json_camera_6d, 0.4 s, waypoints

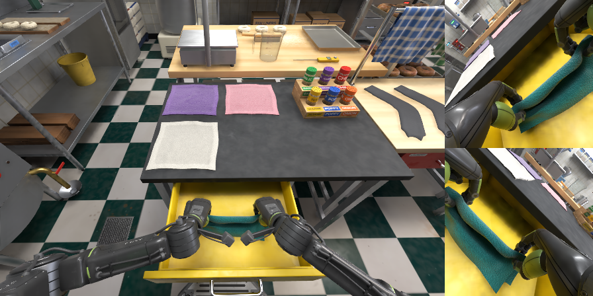R 130 239 646, 1 60 80, -17 -79 60, 5, tips 16 39 123, 23 60 124, 6 59 124, -10 43 56, -22 42 51. L -61 243 648, -1 60 80, -15 79 -59, 6, tips 16 -39 123, 23 -60 125, 7 -59 124, -10 -43 56, -22 -42 51. Base. Head 0 50. Camera 1409, 0 -64 -77
{"right": {"position": [0.130, 0.239, 0.646], "rotation": [-0.985, 0.141, -0.097, -0.171, -0.785, 0.595], "gripper": 0.005, "thumb": [0.016, 0.039, 0.123], "index": [0.023, 0.060, 0.124], "middle": [0.006, 0.059, 0.124], "ring": [-0.010, 0.043, 0.056], "little": [-0.022, 0.042, 0.051]}, "left": {"position": [-0.061, 0.243, 0.648], "rotation": [0.989, 0.124, -0.080, -0.147, 0.794, -0.590], "gripper": 0.006, "thumb": [0.016, -0.039, 0.123], "index": [0.023, -0.060, 0.125], "middle": [0.007, -0.059, 0.124], "ring": [-0.010, -0.043, 0.056], "little": [-0.022, -0.042, 0.051]}, "base": [0.000, 0.000, 0.000], "head": [0.000, 0.871]}

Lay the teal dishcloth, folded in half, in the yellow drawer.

{"right": {"position": [0.131, 0.229, 0.673], "rotation": [-0.987, 0.133, -0.095, -0.163, -0.801, 0.576], "gripper": 0.000, "thumb": [0.017, 0.050, 0.118], "index": [0.022, 0.055, 0.123], "middle": [0.006, 0.053, 0.122], "ring": [-0.010, 0.043, 0.056], "little": [-0.021, 0.041, 0.051]}, "left": {"position": [-0.062, 0.233, 0.674], "rotation": [0.989, 0.125, -0.076, -0.146, 0.807, -0.572], "gripper": 0.000, "thumb": [0.017, -0.052, 0.118], "index": [0.022, -0.052, 0.123], "middle": [0.006, -0.053, 0.121], "ring": [-0.011, -0.042, 0.056], "little": [-0.021, -0.041, 0.051]}, "base": [0.000, 0.000, 0.000], "head": [0.000, 0.871]}
